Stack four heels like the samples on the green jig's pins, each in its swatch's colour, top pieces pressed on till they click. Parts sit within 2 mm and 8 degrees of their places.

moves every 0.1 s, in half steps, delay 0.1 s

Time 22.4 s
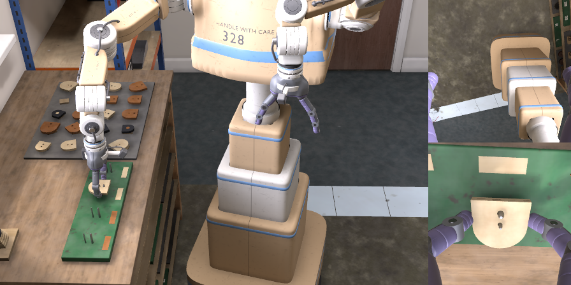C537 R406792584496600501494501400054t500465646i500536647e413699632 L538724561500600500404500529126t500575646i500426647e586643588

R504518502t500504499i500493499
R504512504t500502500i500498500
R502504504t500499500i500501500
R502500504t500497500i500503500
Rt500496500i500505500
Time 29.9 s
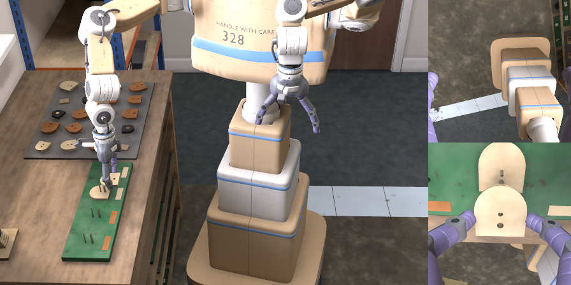C537 R415784583500600500506500600048t500468646i500533647e413687631 L538724561500600500404500529126t500575646i500426647e586643588

R494498502500500502500
R484500503500502504500
R472502504501502508500
R466502505501502510500
R472506504498502506500
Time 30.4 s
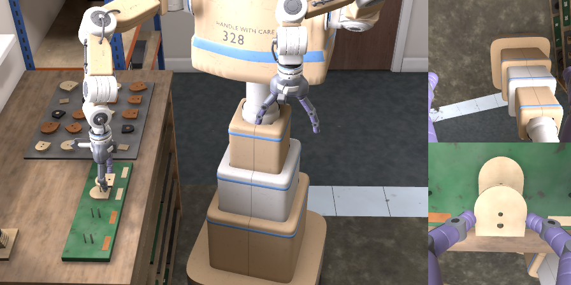C537 R411785583496600500507500600048t500468646i500533647e413688631 L538724561500600500404500529126t500575646i500426647e586643588

R484508503498502504500
R492510503
R500508502
R502508504
R502508504
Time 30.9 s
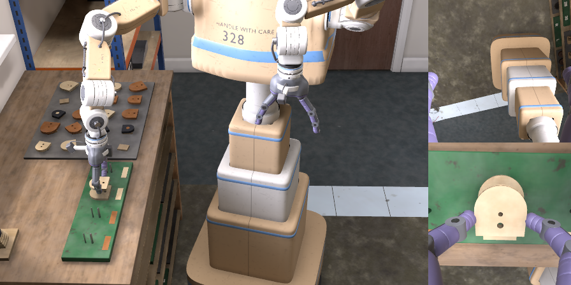C537 R407788583494600500508501600048t500468646i500533647e413690631 L538724561500600500404500529126t500575646i500426647e586643588

hold
hold
R502496502
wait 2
R502504504
R502512504
